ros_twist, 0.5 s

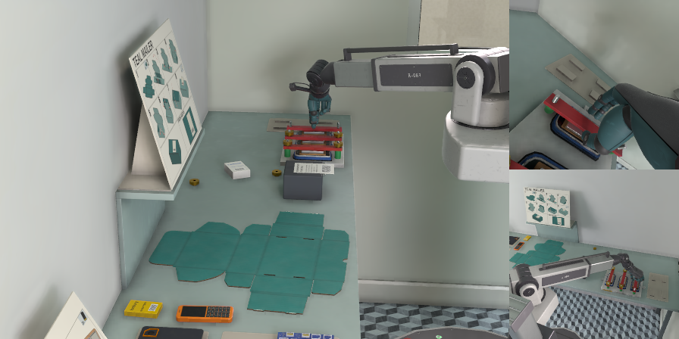R 552 -498 68, 1 0 -100, 9 -100 0, 30, tips 15 25 122, 24 70 123, 6 70 123, -9 32 78, -18 32 70. Base. Camera 249 2149 941, 17 -91 -37, -98 -19 0

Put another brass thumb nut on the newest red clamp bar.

twist: {linear: {x: 0.050, y: 0.079, z: 0.053}, angular: {x: 0.00, y: 0.01, z: 1.10}}
gripper: {position: 0.042}
thumb: {thumb_x: 0.000, thumb_y: -0.011, thumb_z: 0.000}
index: {index_x: 0.000, index_y: 0.010, index_z: 0.000}
middle: {middle_x: 0.000, middle_y: 0.010, middle_z: 0.000}
ring: {ring_x: 0.000, ring_y: 0.000, ring_z: 0.000}
little: {little_x: 0.000, little_y: 0.000, little_z: 0.000}
cmd_vel: {linear: {x: 0.000, y: 0.000}, angular: {z: 0.000}}
